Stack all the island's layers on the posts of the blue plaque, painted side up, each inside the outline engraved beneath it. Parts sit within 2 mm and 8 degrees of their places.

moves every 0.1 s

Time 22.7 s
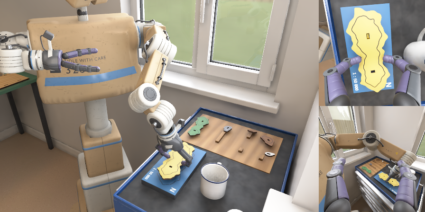C529 R447562441597507525524508403126t500426646i500574647e342594413 L513649420522595524581496442048t500533633i500469632e498560455

L500506503
L501507503
L501508503
L500508503
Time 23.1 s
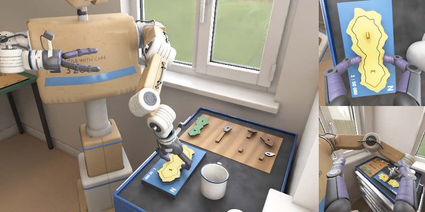C529 R447562441597507525524508403126t500426646i500574647e342594413 L513652420522595524581496442048t500533633i500469632e498563454

L500505503
hold
L501500503
Lt500485492i500520492
hold
Lt500490496i500514496
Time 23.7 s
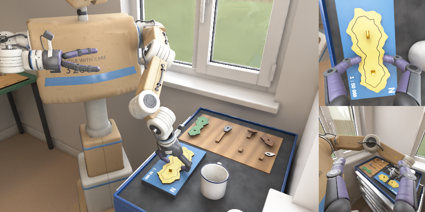C529 R447562441597507525524508403126t500426646i500574647e342594413 L513654420522595524581496442048t500533632i500469632e497564454

L500498503t500498499i500504499
L500497502t500502503i500499503
L500497502t500503504i500497504
L500495503i500497504
